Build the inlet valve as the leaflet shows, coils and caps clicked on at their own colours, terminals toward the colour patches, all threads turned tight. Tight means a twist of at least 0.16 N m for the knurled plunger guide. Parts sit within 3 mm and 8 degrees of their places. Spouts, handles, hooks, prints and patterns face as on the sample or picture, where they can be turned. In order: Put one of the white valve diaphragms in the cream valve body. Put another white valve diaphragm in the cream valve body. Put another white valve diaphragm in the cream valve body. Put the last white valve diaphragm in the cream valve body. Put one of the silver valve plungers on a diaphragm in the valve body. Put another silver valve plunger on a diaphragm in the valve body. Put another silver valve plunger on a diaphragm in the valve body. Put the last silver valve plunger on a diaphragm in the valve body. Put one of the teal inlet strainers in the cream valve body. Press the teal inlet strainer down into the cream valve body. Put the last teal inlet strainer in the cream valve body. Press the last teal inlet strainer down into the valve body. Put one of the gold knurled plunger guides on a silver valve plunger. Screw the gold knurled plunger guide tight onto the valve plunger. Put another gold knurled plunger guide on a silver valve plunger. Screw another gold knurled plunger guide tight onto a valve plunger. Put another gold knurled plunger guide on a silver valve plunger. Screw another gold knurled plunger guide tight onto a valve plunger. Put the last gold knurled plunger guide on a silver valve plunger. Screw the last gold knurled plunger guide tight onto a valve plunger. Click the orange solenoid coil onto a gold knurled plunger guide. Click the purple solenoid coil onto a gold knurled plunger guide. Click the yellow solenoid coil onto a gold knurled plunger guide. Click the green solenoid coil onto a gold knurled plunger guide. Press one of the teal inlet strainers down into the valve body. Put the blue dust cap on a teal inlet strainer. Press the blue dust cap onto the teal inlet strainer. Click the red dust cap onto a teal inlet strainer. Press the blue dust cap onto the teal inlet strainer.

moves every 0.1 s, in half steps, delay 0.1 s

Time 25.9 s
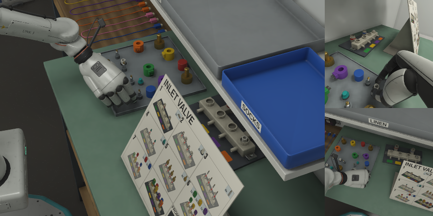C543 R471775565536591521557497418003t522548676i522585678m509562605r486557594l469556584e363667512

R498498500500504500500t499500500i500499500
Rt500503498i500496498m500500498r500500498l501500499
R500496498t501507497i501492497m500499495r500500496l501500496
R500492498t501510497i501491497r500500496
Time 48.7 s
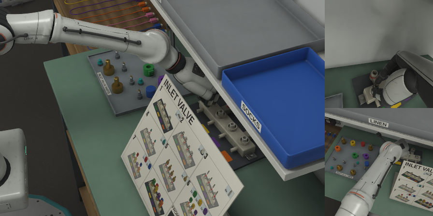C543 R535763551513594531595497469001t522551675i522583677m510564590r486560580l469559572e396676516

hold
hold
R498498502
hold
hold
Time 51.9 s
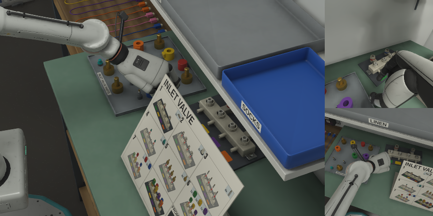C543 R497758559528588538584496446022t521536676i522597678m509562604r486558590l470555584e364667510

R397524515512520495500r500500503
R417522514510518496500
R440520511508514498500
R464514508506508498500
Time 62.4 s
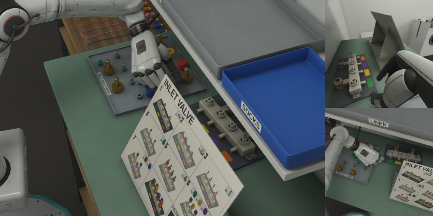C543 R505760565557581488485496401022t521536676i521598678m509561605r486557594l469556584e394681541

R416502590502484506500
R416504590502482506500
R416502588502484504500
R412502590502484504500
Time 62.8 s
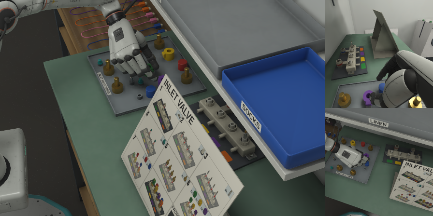C543 R489761583556583494495496400022t521536677i521598678m509561605r486557594l469556584e388680544

R412502588500486502500
R412504586500490502500
R412504588502492500500
R412504586502492498500
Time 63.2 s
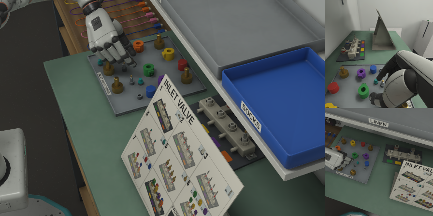C543 R470762603555583499505496400022t521536677i521598678m509561605r486557594l469556584e382681550

R419506576
R433506563502496500500
R452506548502498500500
R469504531
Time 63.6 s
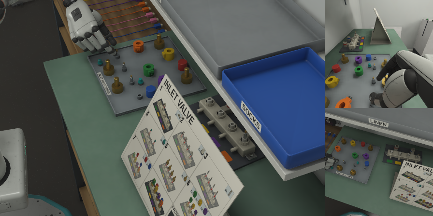C543 R453763620557582502508496400022t521536677i521598678m509561605r486557594l469556584e377685558

R487504515502500500500
hold
R500498498
hold
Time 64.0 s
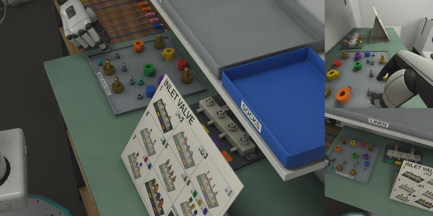C543 R449764624557582502508497400022t521536677i521598678m509561605r486557594l469556584e375687561

hold
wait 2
R500496498
hold
hold
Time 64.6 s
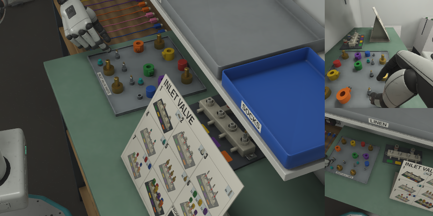C543 R449764624557582502509497400022t521536677i521598678m509561605r486557594l469556584e375687561

hold
R506508498t500505500i500493500
R512518497t500511500i500488500
R518526499500498498500t500501500i500497500
R520528499t501505499i501494498m500500499r500500498l501500499
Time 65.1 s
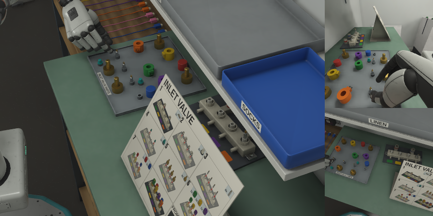C543 R451766624557582502508497400011t521543677i522590679m509561605r486557594l469556584e376687561

R518528499500500500500t500501500i500496500m500501500r500499500l501500500
R516522499t500503500
R512516499t500503500m500500501r500500501l500500501
R508510500t500501500
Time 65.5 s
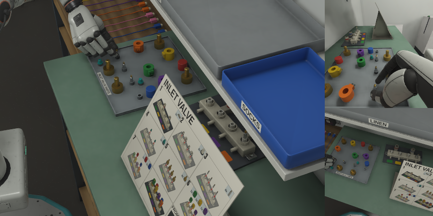C543 R455772625557582502509497400008t521545676i522586679m509562605r486557594l470555584e378690564

Rt500503499i501495498m500500499r500501499l500500499
R500498498t500501500i500499499m499500500r500500499l501500500
Ri500499500
Rt500503499i500497499m500500498r500500498l500500499
Rt500500501i500500501m501500500r500500501l500500501
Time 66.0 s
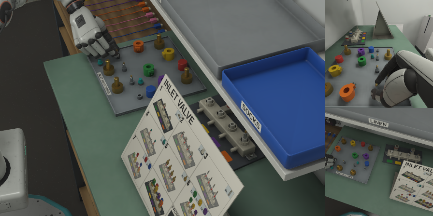C543 R456773625557582502509497400005t522547676i522584678m508562606r486557593l470555584e379690564

Rt500503501i500498501m500500501r500500501l500500501
R500498498500502500500i500498501
R500498498500504500500t500506500i501494500
Rt500506500i501494500
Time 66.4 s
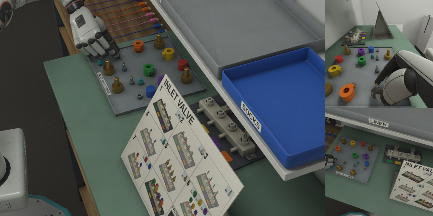C543 R456773625557582502508497400001t522550677i523581678m509562606r486557594l470555585e379691564

R498500498500502500500t500502499i500498499
R498500498500502500500t500505498i501495498m500500499r500500499l500500499
R500496498t500509497i501492497m500499495r500500496l500500496
R500490498t501511497i502490497l501501496
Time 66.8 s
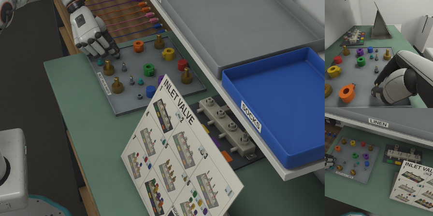C543 R456773625557582501506497400000t522551677i523579678m509562606r486557594l470555585e379691565

R500480498t501510497m500500495r500500496l501501496
R502470496t501510497i502489496m500500495r500500496l501501496
R509464488r500500496
R521466473500502498500m501500496r500501496l500501497
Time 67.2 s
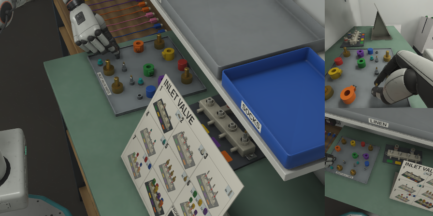C543 R456770625557582501506497400000t521552677i524578678m509562599r486557588l470557579e379690564

R538468452m501500496r500501496l500501497
R555468433i501490497m500500496r499501496l500501497
R568468417m500500496r499501496l500501497
R574472408500502498500
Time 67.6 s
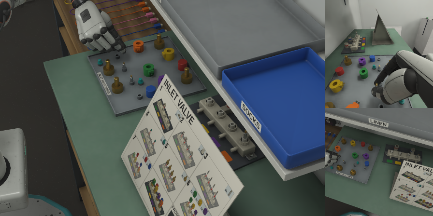C543 R464763615558582501506497400000t521552677i523578678m509562593r486558583l470558575e381685557

R578476404t502510497m500501497r500502498l500501498
R578480404500500496500
R577486402m500502498r500502499
R577490402500502496500
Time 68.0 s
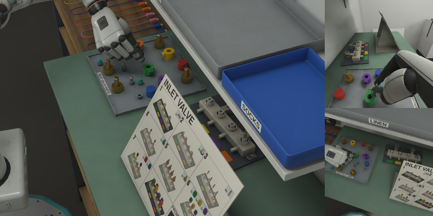C543 R481758595558581501506497400000t522552677i523578678m509563590r486560580l469559572e383679545

R578492404
R578494404
R581498402
R580498404
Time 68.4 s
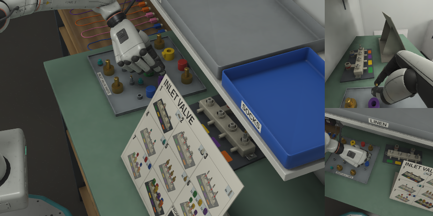C543 R499756574559581501505497400000t522552677i523578678m509564589r486560579l469559572e386676536

R582500406
R584500408500502498500
R584502410
R586502408
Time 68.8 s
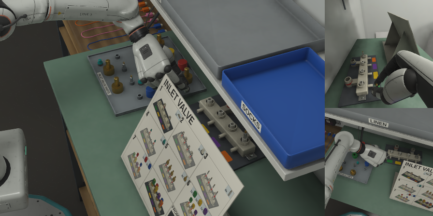C543 R517757554559581501505497400000t522552677i523578678m509564589r486560579l469559572e392677531

R588502410498502500500
R586502416
R580502422498502500500
R567502435500500500500
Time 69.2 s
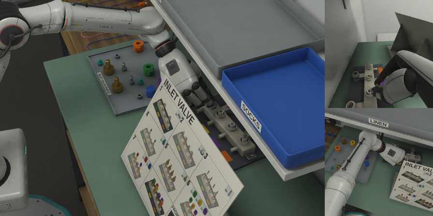C543 R536758534558581500504497400000t522552677i523578678m509564589r486560579l469559572e403681527

R548502454500500500500
R533504468
R515504487
R504500496
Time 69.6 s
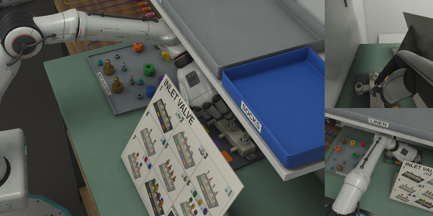C543 R548759523557582500504497400000t522552677i523578678m509564589r486560579l469559572e410686525

hold
hold
hold
hold
hold
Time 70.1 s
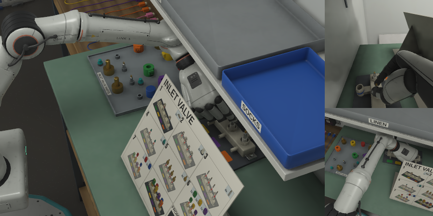C543 R549759523557582500504497400000t522552677i523578678m509564589r486560579l469559572e411686525

R496500500
hold
hold
hold
R496504498502500490500
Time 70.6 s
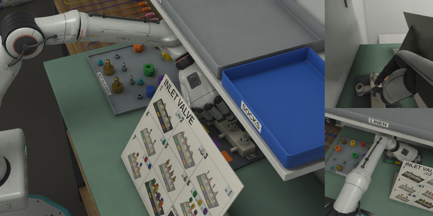C543 R548759523557582500504497400000t522552677i523578678m509564589r486560579l469559572e411686525

R492508498503500478500
R490510498503500474500
R490508498501500478500
R492506500501500488500
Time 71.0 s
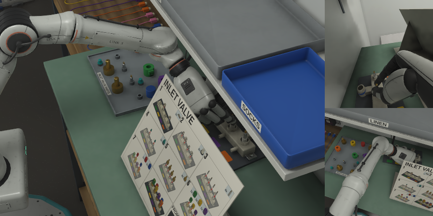C543 R548761523569572501503498400000t522552677i523578678m509564589r486560579l469559572e407683524

R496502500
R494500498
R494500498500500502500
R500498500499500512500
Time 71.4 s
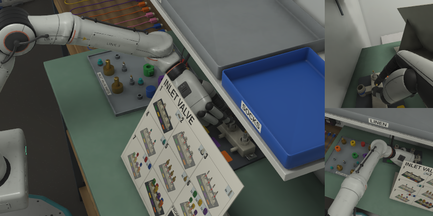C543 R547762523571570501503498400000t522552677i523578678m509564589r486560579l469559572e406682524

R506496500497500522500
R510498500499500524500
R510500500499500522500
R506504498499500514500
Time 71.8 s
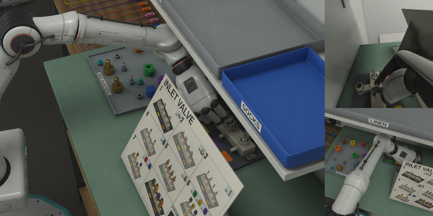C543 R548762523560580500504498400000t522552677i523578678m509564589r486560579l469559572e409685525

R502504498500500504500
hold
hold
hold
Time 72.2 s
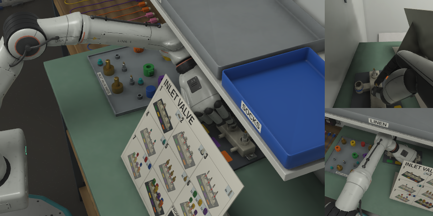C543 R548763523557582500504497400000t522552677i523578678m509564589r486560579l469559572e412687525

hold
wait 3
R500496498500498500500t501505498i501495498
Rt501500500i500499500
R498498498500498500500t500499500i500501500
